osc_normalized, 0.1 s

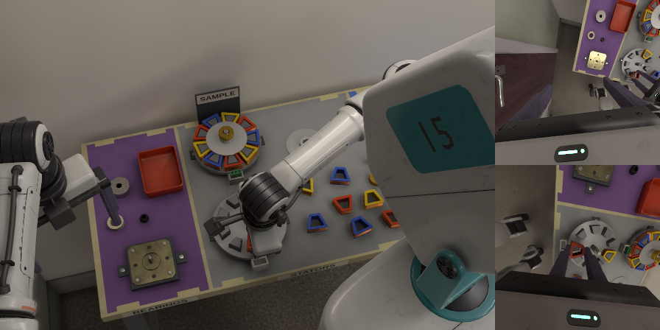R 402 49 66, 18 -7 -98, 91 -36 19, 35. L 480 340 284, 0 0 -100, 0 -100 0, 128. Camera -10 344 1140, 44 -30 -85, -57 -82 -1

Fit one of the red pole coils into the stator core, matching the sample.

[0.003, 0.001, -0.030, 0.000, 0.000, 0.007, 0.58, 0.000, 0.000, 0.000, 0.000, 0.000, 0.000, -1.00]
